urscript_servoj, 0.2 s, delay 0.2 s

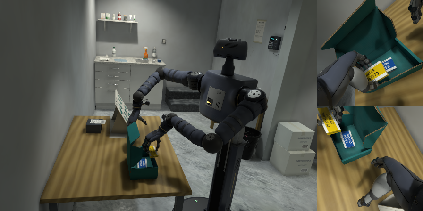R joints 72 84 -96 110 86 -51 16, 395 -370 150, -41 11 -91, 90 24 -37, 96, tips 15 -17 121, 21 110 122, 3 110 123, -13 111 119, -28 109 99. L joints 60 5 -89 98 24 -81 74, 453 -128 139, 0 0 -100, -94 35 0, 45, tips 14 -13 125, 21 -73 125, 4 -73 125, -13 -73 121, -28 -70 109. Torso joints 780. Base. Camera 1156 902 861, -55 -77 -34, -83 55 8
servoj([1.2484, 1.4592, -1.6674, 1.9254, 1.5087, -0.8932, 0.2795]) # right
rq_move(0) # right
set_thumb([0.015, -0.017, 0.121]) # right
set_index([0.021, 0.110, 0.122]) # right
set_middle([0.003, 0.110, 0.123]) # right
set_ring([-0.013, 0.111, 0.119]) # right
set_little([-0.028, 0.109, 0.099]) # right
servoj([1.0408, 0.0841, -1.5610, 1.7063, 0.4257, -1.4113, 1.2935]) # left
rq_move(135) # left
set_thumb([0.014, -0.013, 0.125]) # left
set_index([0.021, -0.073, 0.125]) # left
set_middle([0.004, -0.073, 0.125]) # left
set_ring([-0.013, -0.073, 0.121]) # left
set_little([-0.028, -0.070, 0.109]) # left
set_torso([0.780])
set_base([0.000, 0.000, 0.0000])

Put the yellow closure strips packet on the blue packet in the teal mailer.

servoj([1.3122, 1.2799, -1.6778, 1.6500, 1.6340, -1.0418, 0.4372]) # right
set_thumb([0.015, -0.017, 0.120]) # right
set_ring([-0.013, 0.111, 0.120]) # right
set_little([-0.029, 0.109, 0.099]) # right
servoj([1.0264, -0.0283, -1.5742, 1.4816, 0.4223, -1.2899, 1.2419]) # left
rq_move(174) # left
set_thumb([0.015, -0.025, 0.124]) # left
set_index([0.021, -0.068, 0.125]) # left
set_middle([0.004, -0.069, 0.124]) # left
set_ring([-0.013, -0.072, 0.121]) # left
set_little([-0.028, -0.071, 0.109]) # left
